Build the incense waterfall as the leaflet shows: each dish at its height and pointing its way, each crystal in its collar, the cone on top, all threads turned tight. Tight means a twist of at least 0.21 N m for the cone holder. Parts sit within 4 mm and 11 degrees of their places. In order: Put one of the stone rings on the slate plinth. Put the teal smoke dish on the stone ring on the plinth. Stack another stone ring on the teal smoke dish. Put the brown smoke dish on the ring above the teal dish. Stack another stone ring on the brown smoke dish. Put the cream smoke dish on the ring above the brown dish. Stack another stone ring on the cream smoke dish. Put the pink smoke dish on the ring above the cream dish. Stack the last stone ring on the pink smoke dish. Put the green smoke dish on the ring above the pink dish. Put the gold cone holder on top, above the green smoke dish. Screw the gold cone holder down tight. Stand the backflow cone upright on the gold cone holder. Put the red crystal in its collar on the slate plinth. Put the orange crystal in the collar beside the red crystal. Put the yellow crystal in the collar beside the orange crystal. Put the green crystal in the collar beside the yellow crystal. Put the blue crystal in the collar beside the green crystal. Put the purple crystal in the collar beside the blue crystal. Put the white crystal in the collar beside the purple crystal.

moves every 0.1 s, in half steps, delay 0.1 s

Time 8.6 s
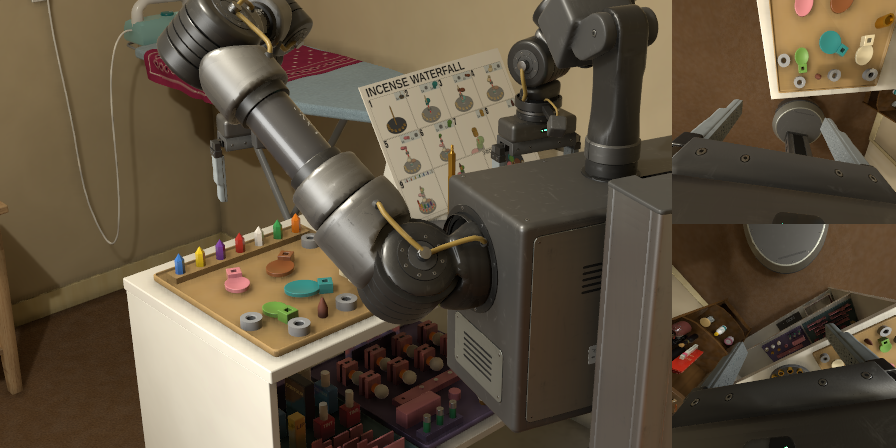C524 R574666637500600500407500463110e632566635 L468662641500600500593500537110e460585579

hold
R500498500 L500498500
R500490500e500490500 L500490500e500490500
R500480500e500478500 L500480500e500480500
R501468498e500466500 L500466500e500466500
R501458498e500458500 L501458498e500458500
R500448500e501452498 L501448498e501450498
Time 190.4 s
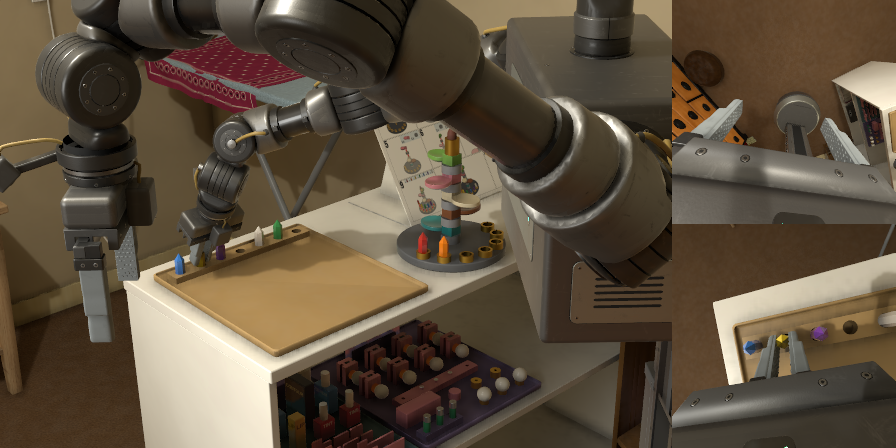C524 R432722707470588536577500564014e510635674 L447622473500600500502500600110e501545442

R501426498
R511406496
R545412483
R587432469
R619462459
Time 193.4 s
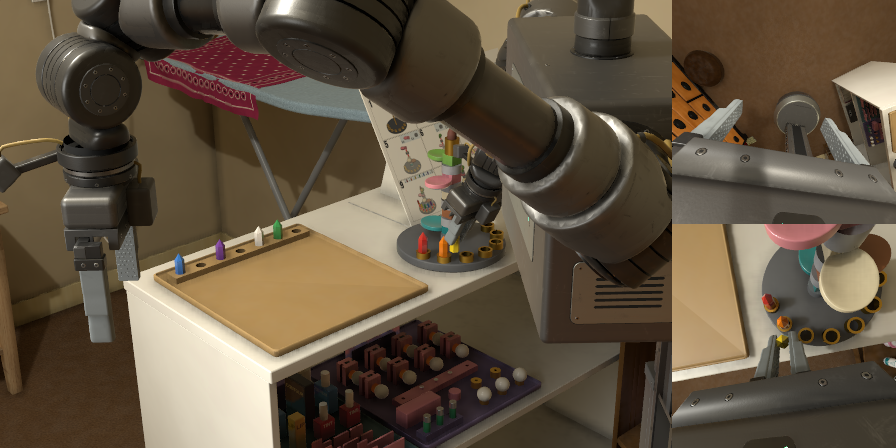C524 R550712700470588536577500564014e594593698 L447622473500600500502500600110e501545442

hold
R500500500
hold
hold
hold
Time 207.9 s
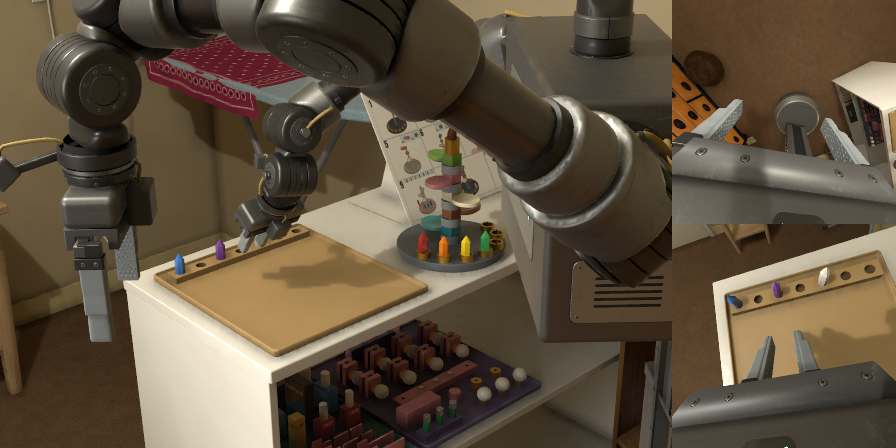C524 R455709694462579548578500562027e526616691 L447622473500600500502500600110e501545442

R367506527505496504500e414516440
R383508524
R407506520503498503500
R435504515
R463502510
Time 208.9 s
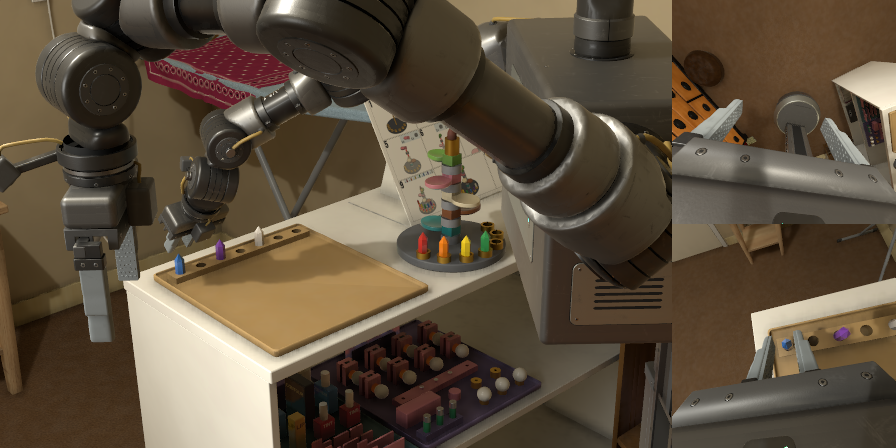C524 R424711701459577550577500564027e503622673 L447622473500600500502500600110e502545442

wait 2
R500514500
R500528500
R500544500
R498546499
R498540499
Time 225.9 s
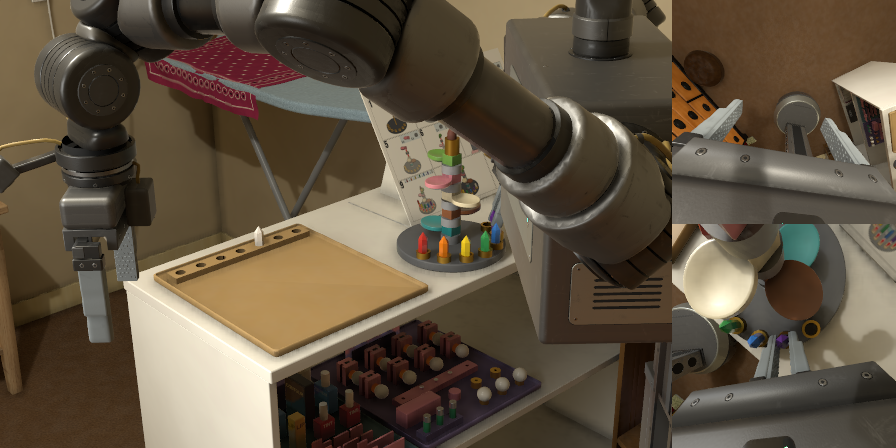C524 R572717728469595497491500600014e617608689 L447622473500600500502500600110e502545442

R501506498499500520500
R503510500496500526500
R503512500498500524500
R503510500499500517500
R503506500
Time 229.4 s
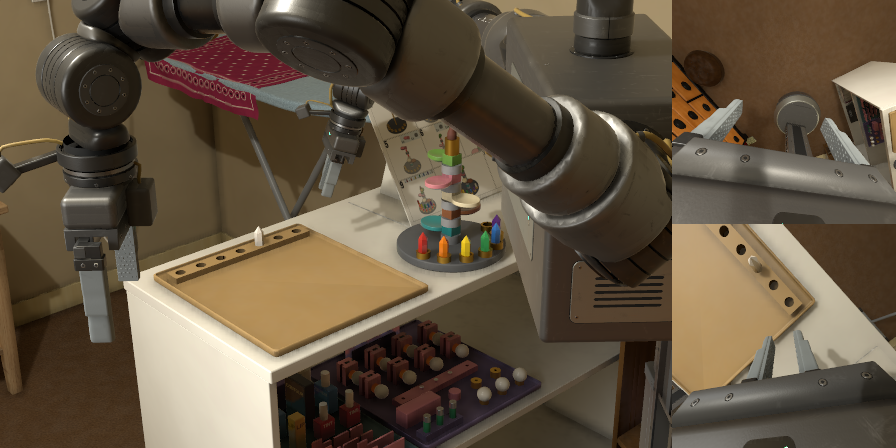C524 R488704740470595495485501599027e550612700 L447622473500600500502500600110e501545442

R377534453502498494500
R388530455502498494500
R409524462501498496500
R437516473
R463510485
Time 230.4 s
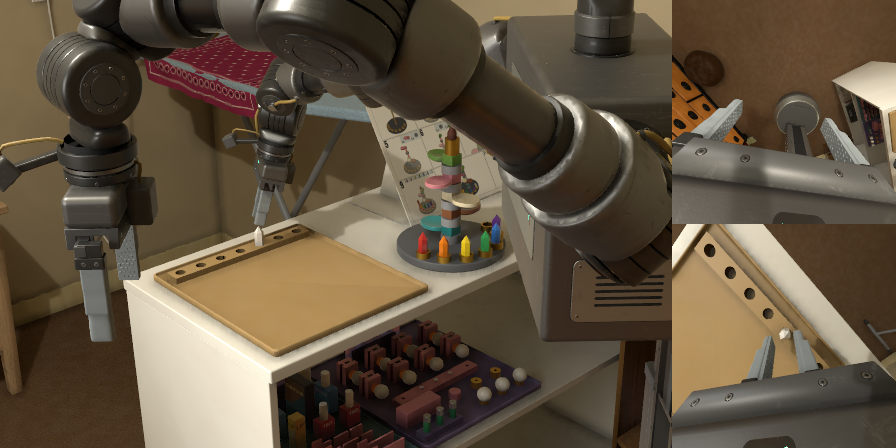C524 R459712729474596495484500599027e513625680 L447622473500600500502500600110e501544442

hold
hold
hold
R500514500
R500530500
R498544499
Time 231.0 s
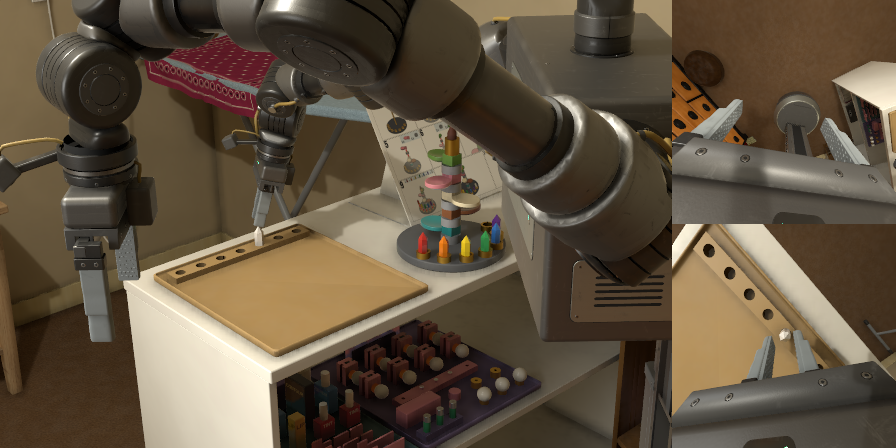C524 R459714729474596495484500599027e513625680 L447622473500600500502500600110e501544442

R500546500
R500540500
R502528501501500498473
R500514500
hold
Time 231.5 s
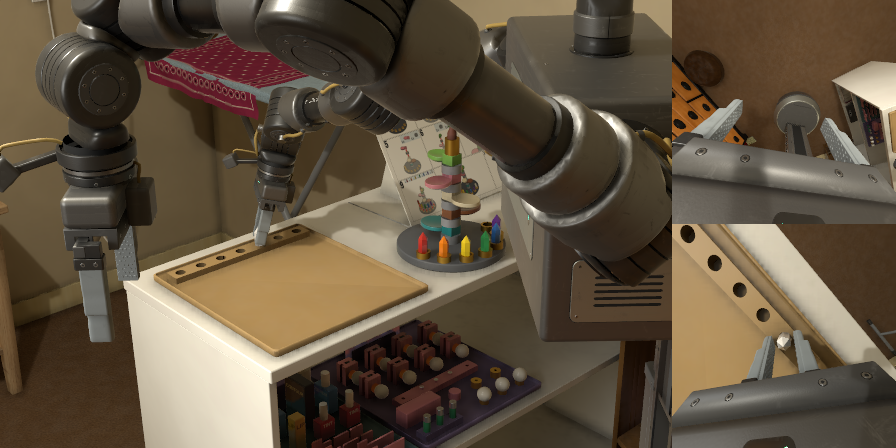C524 R459722729475597496483500599027e512635675 L447622473500600500502500600110e501544442

hold
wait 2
R500498500
R500480500e504466520
R504462501e513442534
R519450506499502502500e533428551
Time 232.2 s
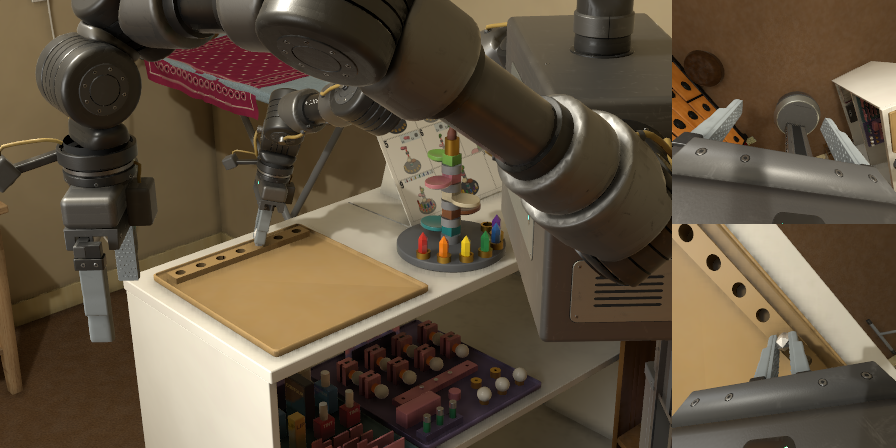C524 R459722729475597496483500599014e512634676 L447622473500600500502500600110e501545442

R543452508e558432562
R577454518500500500500
R604456525
R625454532
R633456534
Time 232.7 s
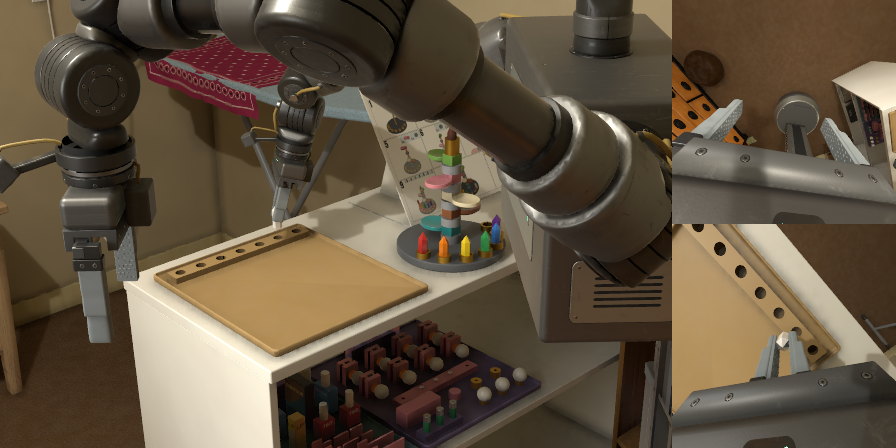C524 R470711732474597497484499599014e529618692 L447622473500600500502500600110e501545442

R635458533
R635460533
R636462534498498499500
R638464535
R636470537499494502500
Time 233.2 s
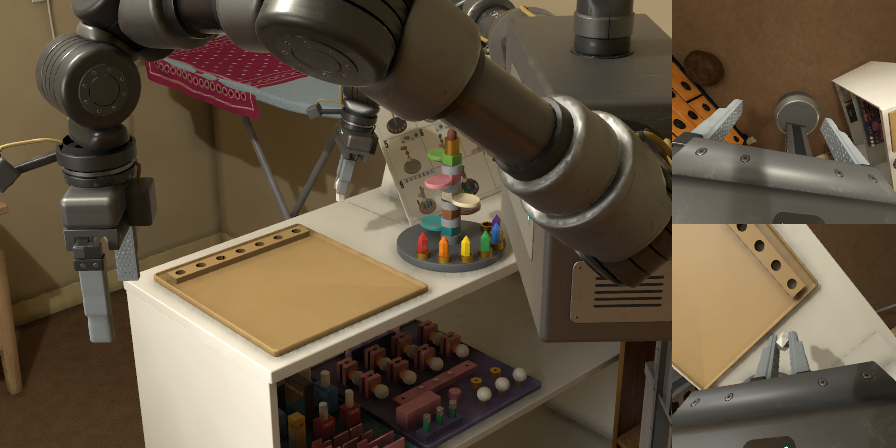C524 R502701740475597496483499599014e560608701 L447622473500600500502500600110e501545442

R638474538500494500500
R641482538500492500500e580492495
R639490534498494499500
R640504524500494500500
R640518511500494500500
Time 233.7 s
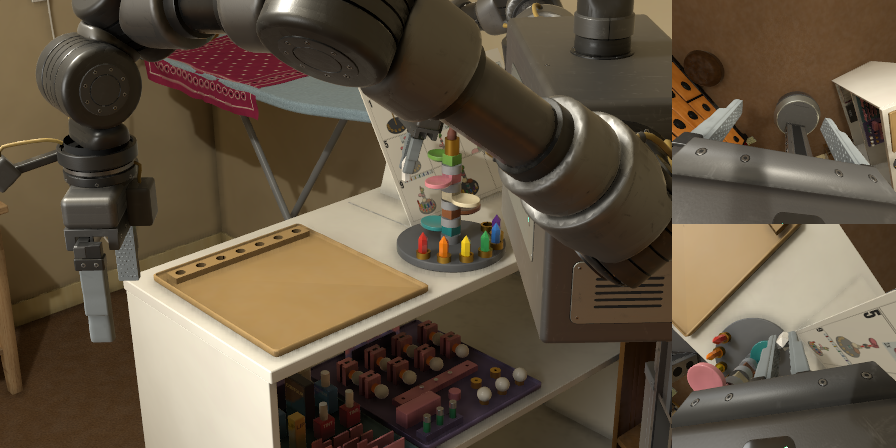C524 R534696748474596495479500598014e581605701 L447622473500600500502500600110e501545442

R635536489500494500500
R625550473500494500500e581506479
R606560456e582516478
R585562449e575520477
R557550457e554518483
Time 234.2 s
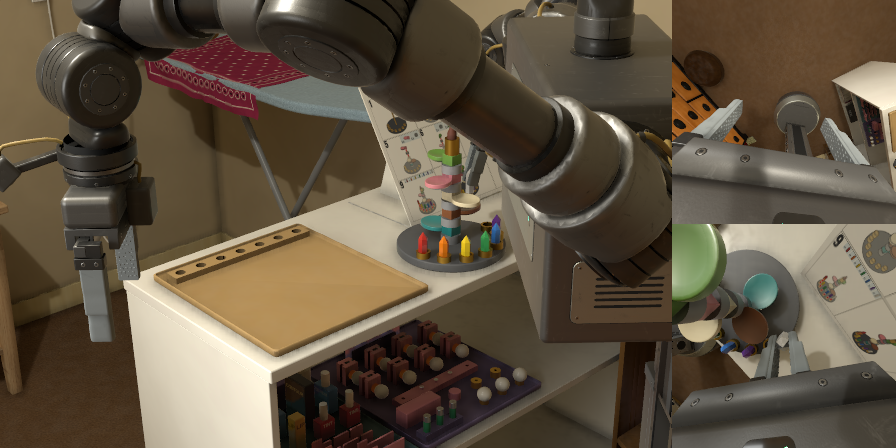C524 R565705746475597494474500597014e599605697 L447622473500600500502500600110e501545442

R537534469e536514486
R516516485
R508506494
hold
hold
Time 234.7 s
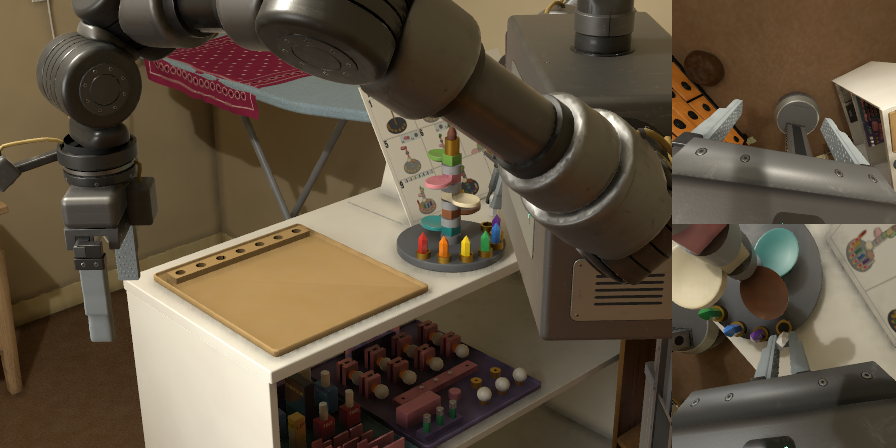C524 R573712739475597494474500597014e607608694 L447622473500600500502500600110e501544441

hold
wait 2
R494508498497500510500
R488516495494500519500
R487524497494500526500
R487524497493500523500
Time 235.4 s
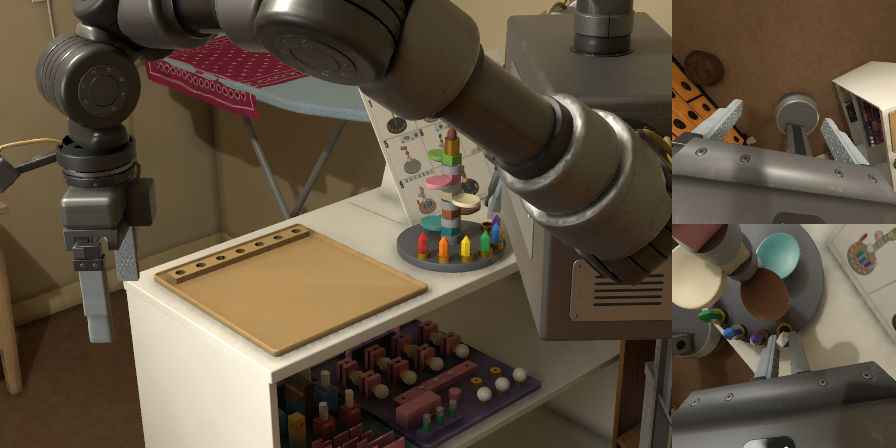C524 R572714739468594491474500597014e607610694 L447622473500600500502500600110e501544441

R494520498497500516500
R497512497
R503508500501500498500
R502504501502500491500
R500506500506500481500
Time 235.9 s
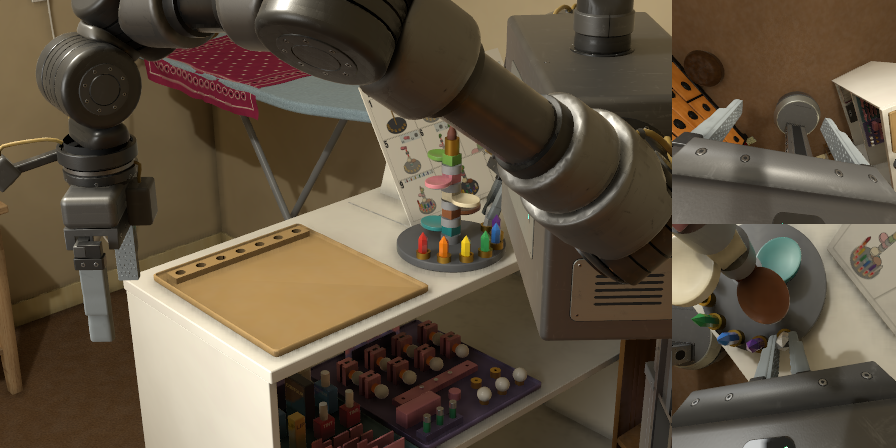C524 R571718739460591490474500597014e608615693 L447622473500600500502500600110e501544441

R497510497506500474500
R496512499507500477500
R497510500503500484500
R498506499
hold
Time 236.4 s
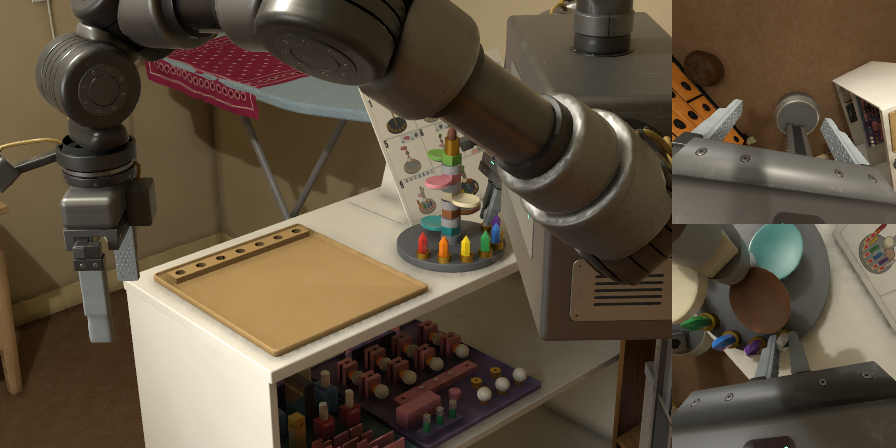C524 R570720739475597493474500597014e604613695 L447622473500600500502500600110e501544441

hold
hold
R501504498500500500513
hold
hold
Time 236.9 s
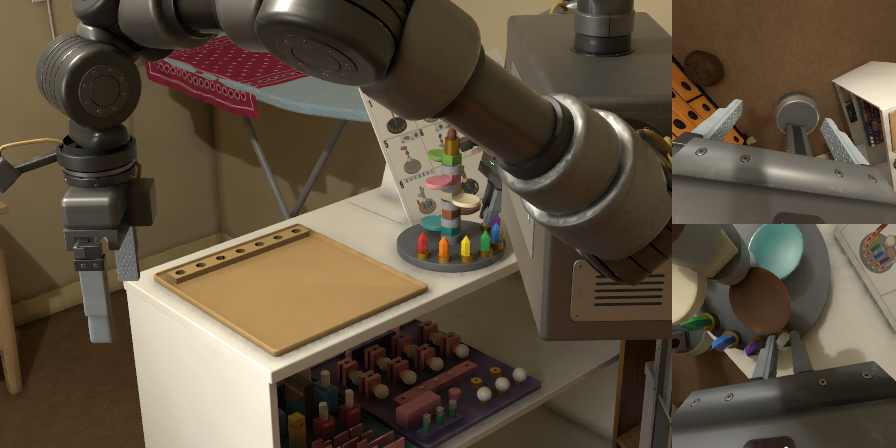C524 R570720738475597494474500597025e603613695 L447622473500600500502500600110e501544442

hold
R504488501
R509470502
R520442507500500500517e525466492
R534414513e533450489
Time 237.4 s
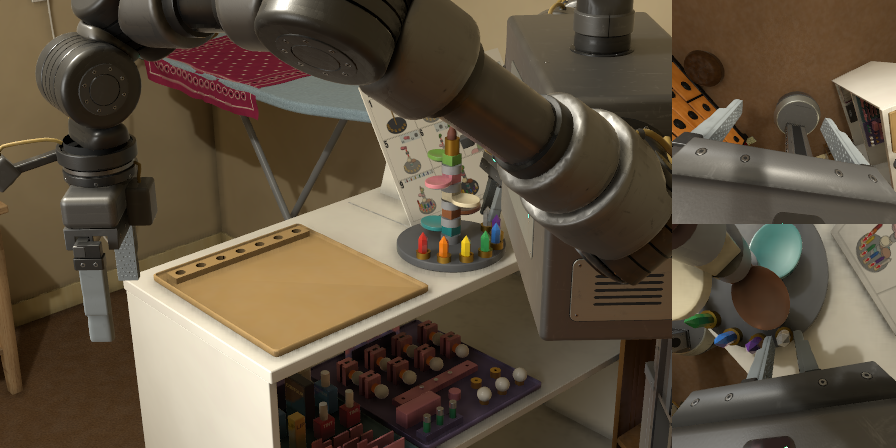C524 R571717739475597494474500597027e604611695 L447622473500600500502500600110e501544442

R552402523500500500540
R564406530
R565420534
R558438534
R545454528
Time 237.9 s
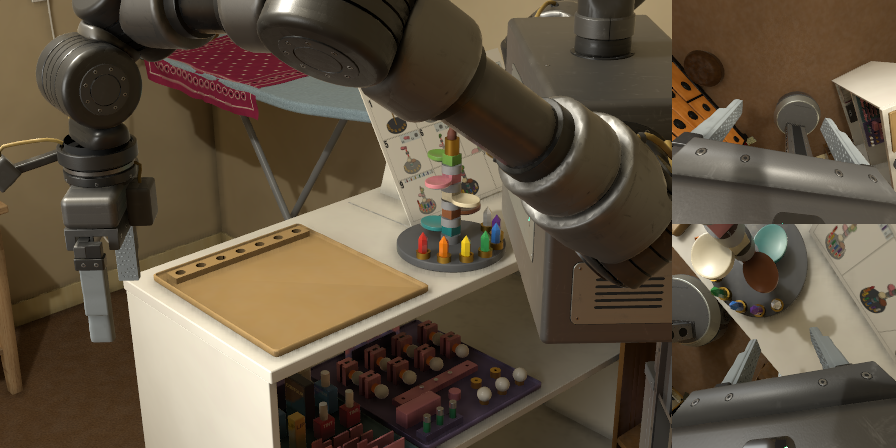C524 R584697745475597494474499597070e610599692 L447622473500600500502500600110e501545442

R533470520
R521482512
hold
hold
hold
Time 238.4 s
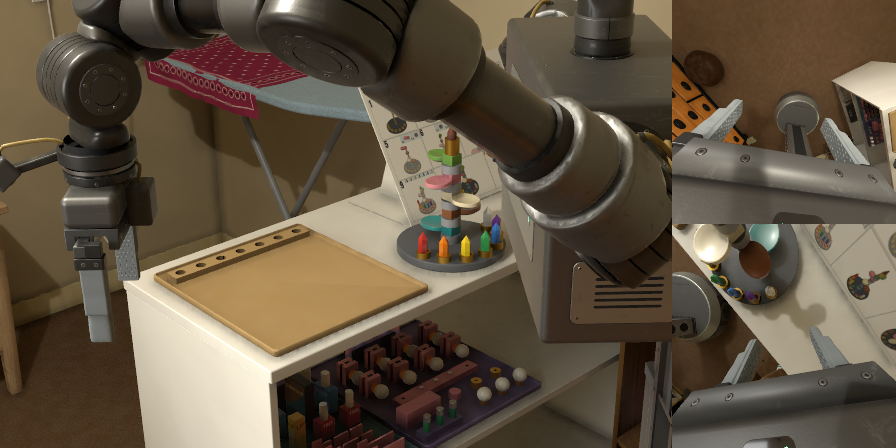C524 R590691748475597494474500597070e609595693 L447622473500600500502500600110e501545442

hold
R500498500
hold
hold
hold
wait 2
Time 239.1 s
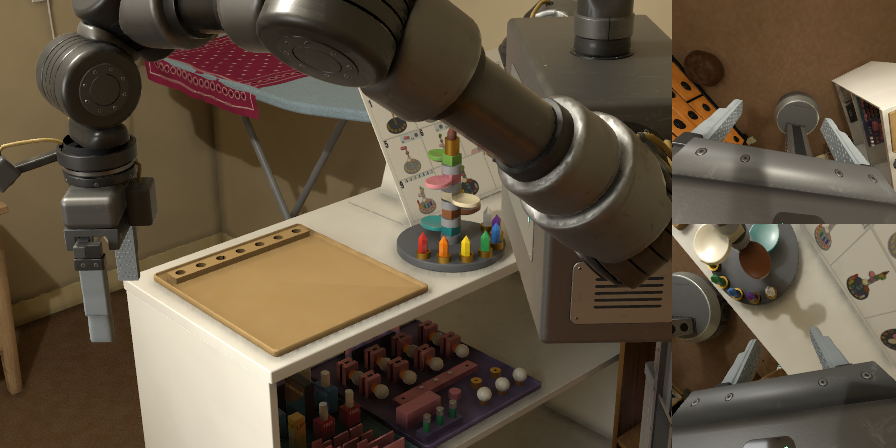C524 R590691748475597494474500597070e609595693 L447622473500600500502500600110e501545442

hold
hold
hold
hold
hold
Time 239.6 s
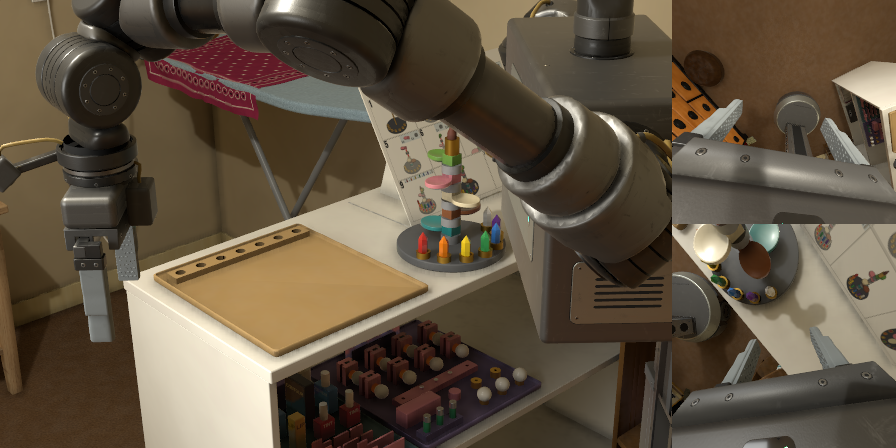C524 R590691748475597494474500597070e609595693 L447622473500600500502500600110e501545442

done
